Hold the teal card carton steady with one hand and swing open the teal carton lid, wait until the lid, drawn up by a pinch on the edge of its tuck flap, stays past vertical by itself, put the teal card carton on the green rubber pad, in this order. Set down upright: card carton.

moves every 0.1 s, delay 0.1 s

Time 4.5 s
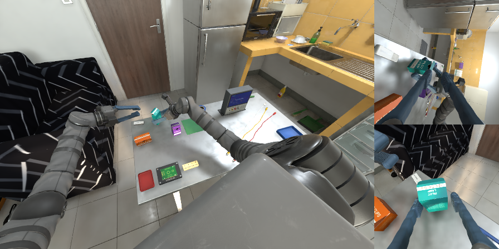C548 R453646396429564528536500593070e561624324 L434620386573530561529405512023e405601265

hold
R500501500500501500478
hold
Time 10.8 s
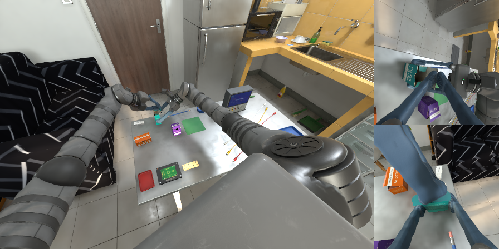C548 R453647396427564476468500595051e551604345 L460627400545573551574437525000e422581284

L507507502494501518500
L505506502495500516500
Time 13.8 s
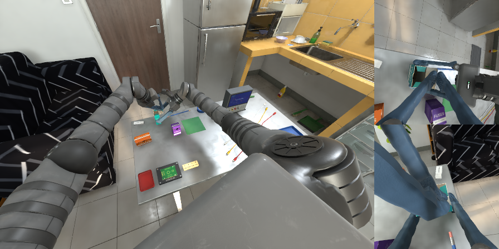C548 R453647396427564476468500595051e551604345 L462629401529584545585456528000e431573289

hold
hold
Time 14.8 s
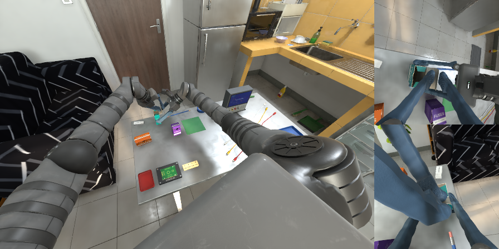C548 R453647396427564476468500595051e551604345 L462629401529584545585456529016e431573289

hold
L500500500
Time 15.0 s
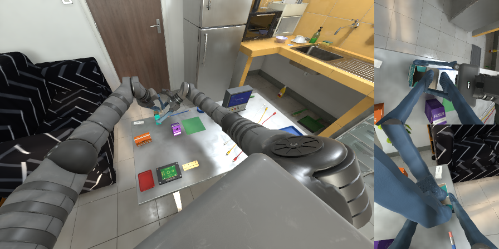C548 R453647396427564476468500595051e551604345 L462629401529584545585456528016e431573289

L499499499
L498497499
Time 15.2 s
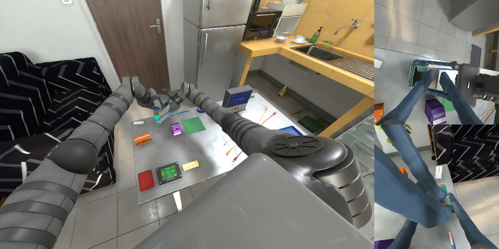C548 R453647396427564476468500595051e551604345 L462629401529584545585456528016e430573288

L496492498500500500503
L495488497500500500507
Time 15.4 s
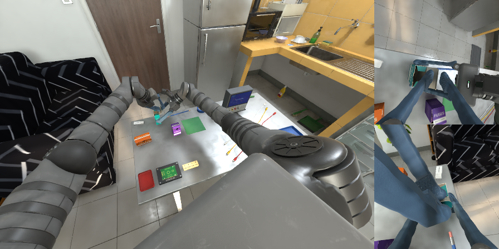C548 R453647396427564476468500595051e551604345 L462627400528584545585456528016e429573288

L493482495
L491478493500500500517
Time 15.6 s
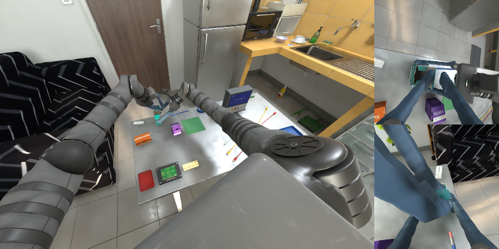C548 R453647396427564476468500595051e551604345 L460624399528584545585456528018e427573288

L489470490
L487462487499500500518
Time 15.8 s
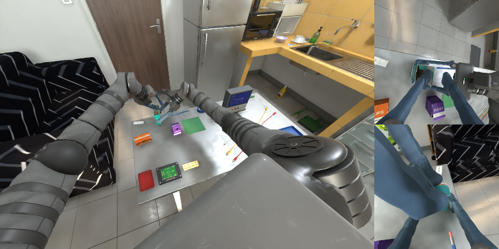C548 R453647396427564476468500595051e551604345 L458619398528584546585456528038e423572287

L487454484
L487450481499500500511
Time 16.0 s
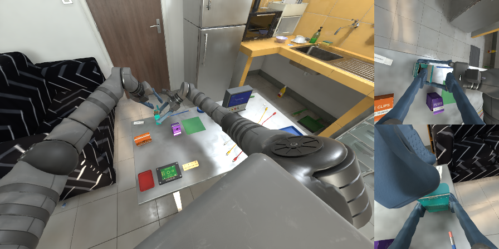C548 R453647396427564476468500595051e551604345 L457614396528585545585456529045e418569286

L487448480e471482491
L487449480500500500504
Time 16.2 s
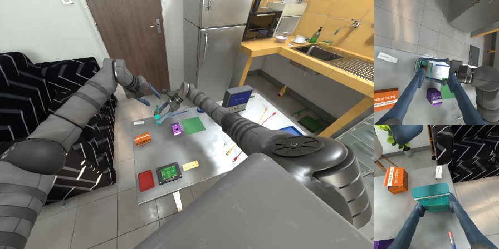C548 R453647396427564476468500595051e551604345 L454605392528585546585457529056e412566284

L490457483
L492468487
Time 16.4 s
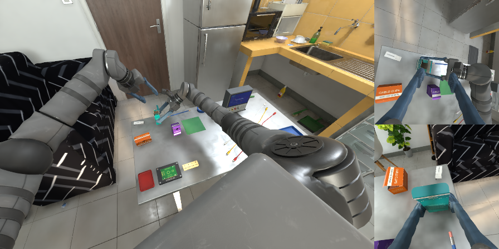C548 R453647396427564476468500595051e551604345 L452595388527584546585457529060e408563283

L496482492
L498491497
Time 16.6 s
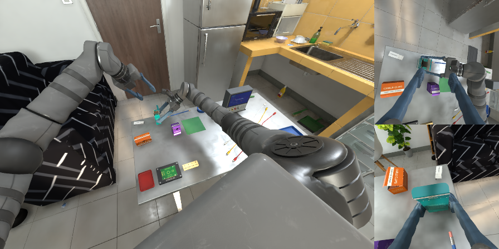C548 R453647396427564476468500595051e551604345 L452593387528584546585457529060e406561282

hold
hold
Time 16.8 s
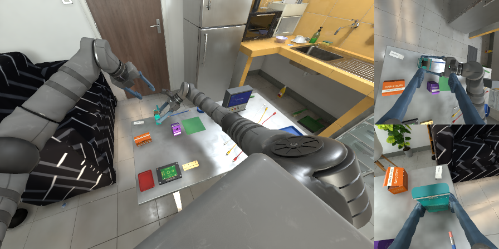C548 R453647396427564476468500595051e551604345 L451592387528585545585456529060e406560282

L500500500
hold
R500499500
R501494500
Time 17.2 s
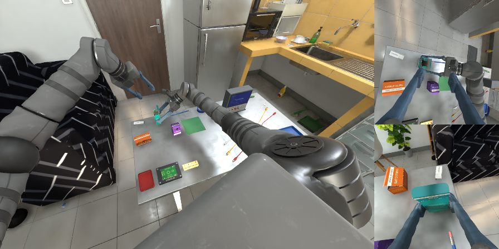C548 R453647396427564476468500595051e551604345 L451592387528585545585456529060e406560282

R503487499
R505474499
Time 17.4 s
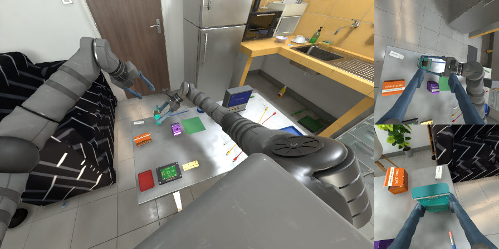C548 R454644396428565476468500595051e552603345 L451592387528585545585456529060e406560282

R508464499
R514458498
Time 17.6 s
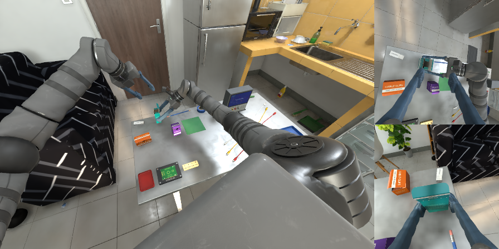C548 R455640395428565476469500595051e554602346 L451592387528585545585456529060e406560282

R522459497500501501500
R534467495500504501500e538498495
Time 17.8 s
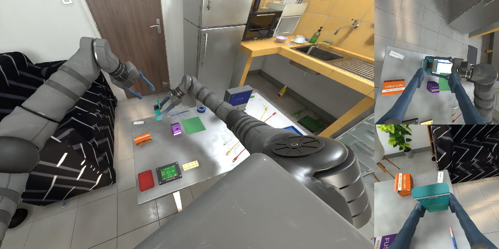C548 R458633395427565477469500595051e558600347 L451592387528585545585456529060e406560282

R546477493499506501500e548503487
R558488492499508500500e557506480
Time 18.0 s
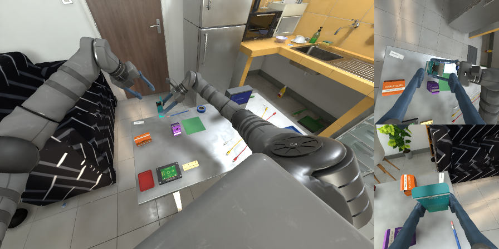C548 R467627394426564480474500596051e566600345 L451592387528585545585456529060e406560282

R565495491499509500500
R568499491499509500500
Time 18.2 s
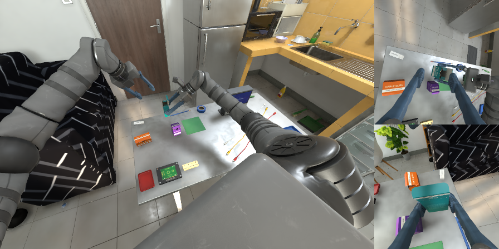C548 R479627392425564484479500598051e577601341 L451592387528585545585456529060e406560282

R567500491499509500500
R565502491500509500500e557496466
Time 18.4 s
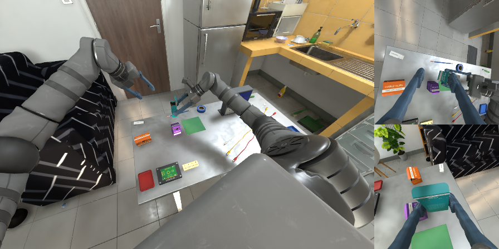C548 R487627391424564487484500599051e588601336 L451592387528585546585456529060e406560282

R560507492500508500500e549497465
R550516493500507500500
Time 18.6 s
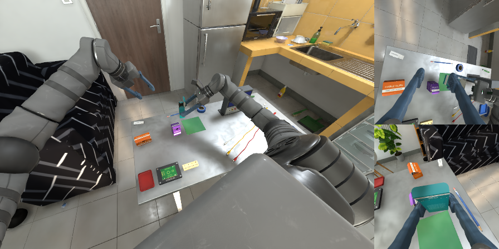C548 R500628389424564493490500600051e597601329 L451592387528585546585456529060e406560282

R538525494
R526532496
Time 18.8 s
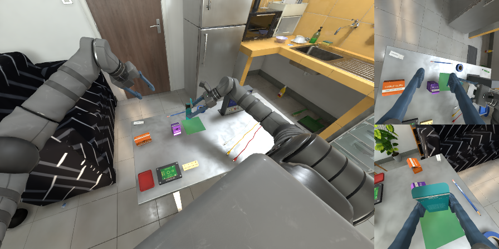C548 R506632389423564494492500600051e602601325 L451592387528585546585456529060e406560282

R517534498500501500500
R509529499
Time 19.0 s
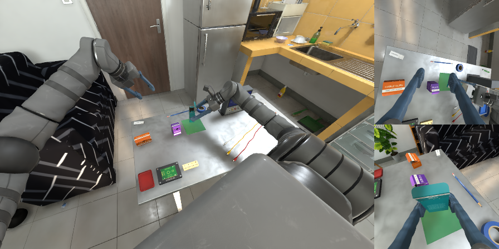C548 R509637388423564494493500600051e604602322 L451592387528585545585456529060e406560282

R505520499
R502510500
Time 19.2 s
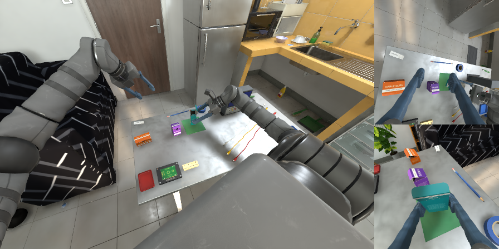C548 R510641388423564495493500600051e604603321 L451592387528585545585456529060e406560282

R501504500500500499500
hold
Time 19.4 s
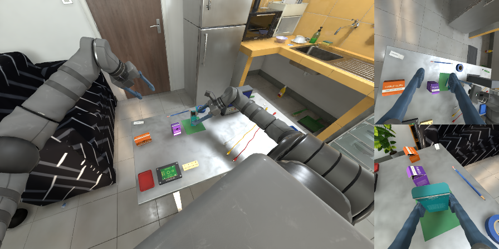C548 R510642388423564495493500600051e604603320 L451592387528585545585456529060e406560282

hold
R500502500
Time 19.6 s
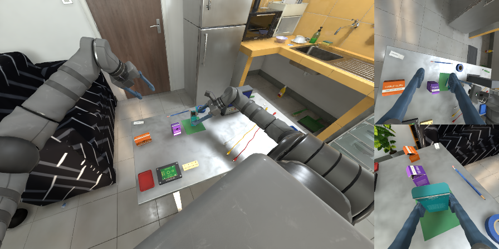C548 R510642388424564495493500600051e604603321 L451592387528585545585456529060e406560282

R500503500
R500506500
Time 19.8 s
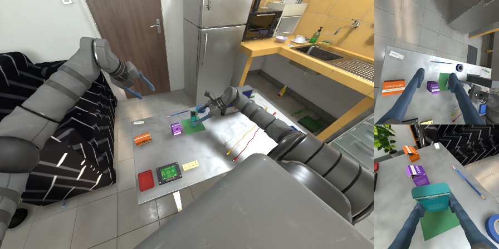C548 R510642388424564495493500600051e604603321 L451592387528585545585456529060e406560282

R500507500500501500500
R500509500
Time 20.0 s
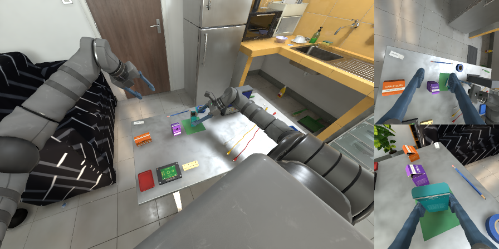C548 R510644388424564495494500600051e603604320 L451592387528585545585456529060e406560282

R500509500
R500508500
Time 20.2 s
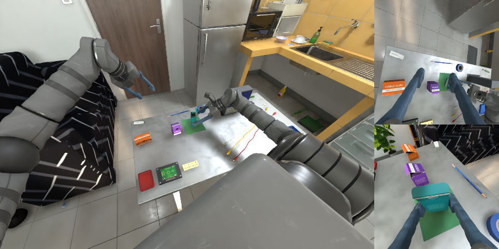C548 R510645388424564495494500600051e603604320 L451592387528585545585456529060e406560282

R500506500
hold
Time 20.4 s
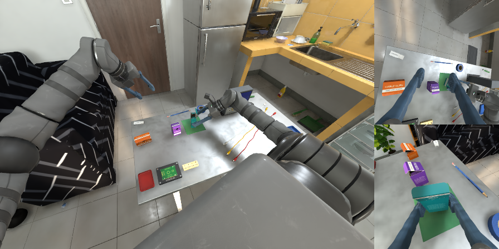C548 R510646388424564495494500600051e603605320 L451592387528585545585456529060e406560282

hold
hold
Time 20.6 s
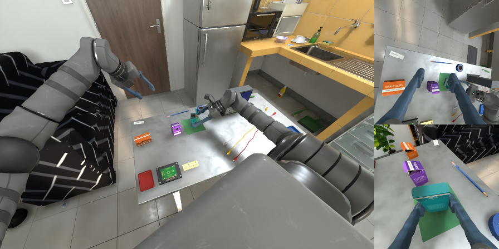C548 R510646388424564495494500600051e603605320 L451592387528585545585456529060e406560282

R500501500500500500529
hold
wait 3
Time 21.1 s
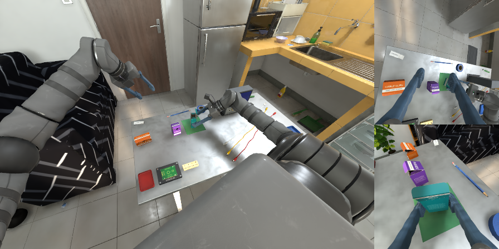C548 R510646388424564495494500600056e603605320 L451592387528585545585456529060e406560282

hold
R500499500
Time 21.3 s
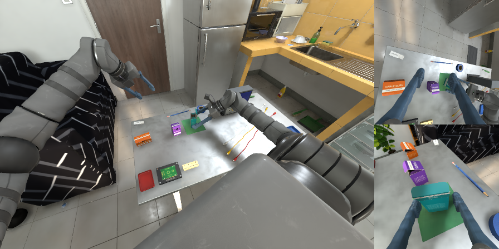C548 R510647388424564495494500600080e603605320 L451592387528585545585456529060e406560282

R503496500
R506492500
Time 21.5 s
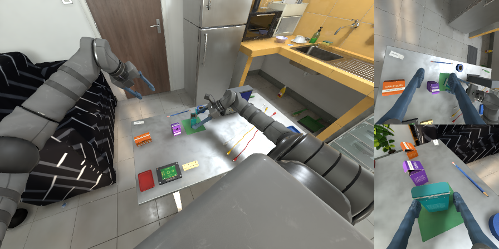C548 R510646388424564495494500600080e603605320 L451592387528585545585456529060e406560282

R513484501e508493498
R519477501500500500507
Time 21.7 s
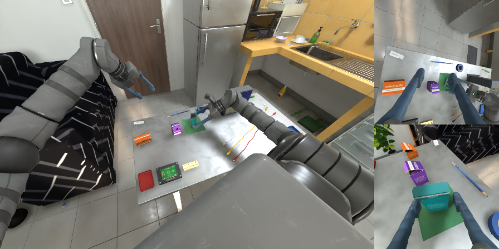C548 R512644388424564495494500600080e604604319 L451592387528585545585456529060e406560282

R525468502
R530463502500500500516
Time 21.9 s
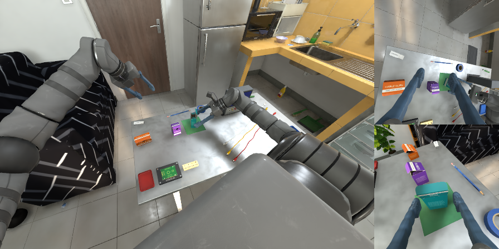C548 R516640388424564496494500600080e607601319 L451592387528585545585456529060e406560282

R533458502
R534458502500500500520
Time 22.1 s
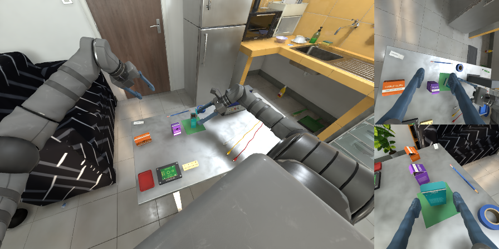C548 R521633389424564496495500600096e611597318 L451592387528585545585456529060e406560282

R528465501e515479498
R520474501e509486499
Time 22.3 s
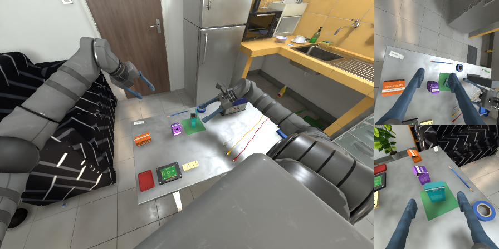C548 R526627389424564496495500600100e614592318 L451592387528585545585456529060e406560282

R511486500
hold
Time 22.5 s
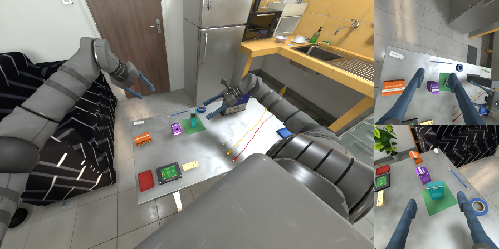C548 R529623389424564496495500600100e615591318 L451592387528585545585456529060e406560282

hold
hold
